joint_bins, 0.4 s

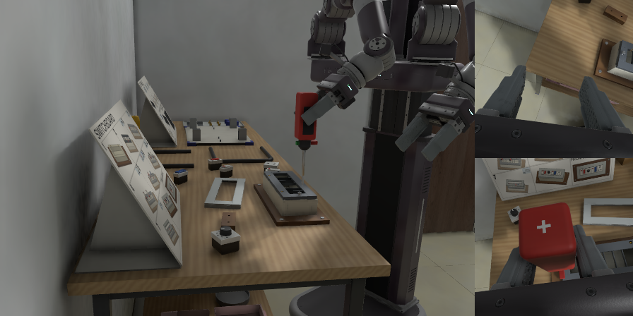R joints -53 64 8 63 116 -57 126, 526 145 253, 67 -37 -64, -49 -87 -2, 46. L joints 45 9 86 54 77 40 49, 455 383 214, 64 -25 -72, -35 -94 2, 66. Torso joints 836. Base. Camera 1261 798 398, -61 -75 -25, -78 63 2

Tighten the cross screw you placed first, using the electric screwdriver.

130 134 128 123 126 130 129 95 128 128 128 128 128 128 128 180 128 128 128 128
